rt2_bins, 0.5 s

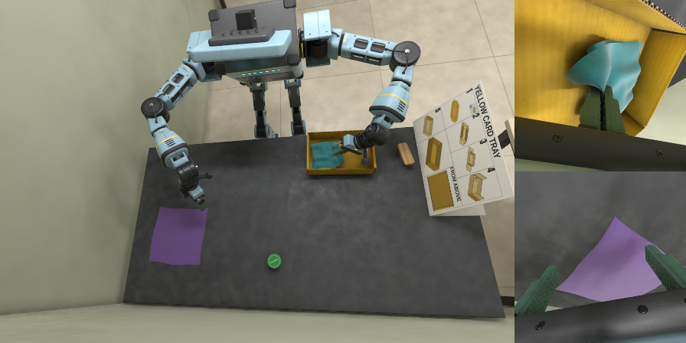R 673 -318 888, 25 -23 -94, 71 71 1, 110. L 468 303 833, -2 -68 -74, -4 -73 68, 3. Base. Camera 1005 218 2036, -36 -20 -91, -2 98 -21

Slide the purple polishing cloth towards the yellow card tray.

0 128 128 128 128 128 128 1 128 128 128 128 128 128 209 128 128 128
